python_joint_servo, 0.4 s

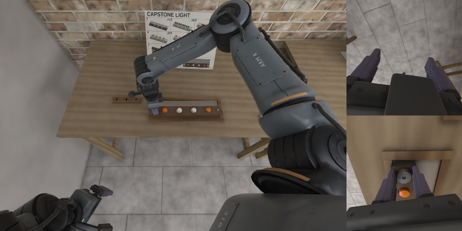R joints 99 40 -127 92 -59 6 -87, 508 -290 894, 0 -1 -100, 75 -66 0, 34. L joints 141 21 -132 134 -45 21 -155, 340 121 1077, 0 0 -100, 20 -98 0, 94. Torso joints 454. Base. Head -52 63. Camera 199 -50 1567, 28 -36 -89, -79 -62 0
right.servo_j([1.734, 0.695, -2.216, 1.609, -1.036, 0.101, -1.512])
right.gripper.move(0.034)
left.servo_j([2.453, 0.366, -2.308, 2.343, -0.778, 0.373, -2.700])
left.gripper.move(0.094)
torso.move(0.454)
base.move(0.000, 0.000, 0.000)
head.move(-0.906, 1.100)

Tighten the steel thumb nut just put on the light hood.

right.servo_j([1.736, 0.694, -2.229, 1.615, -1.020, 0.094, -2.337])
left.servo_j([2.448, 0.364, -2.310, 2.342, -0.777, 0.366, -2.699])
torso.move(0.457)
head.move(-0.904, 1.100)
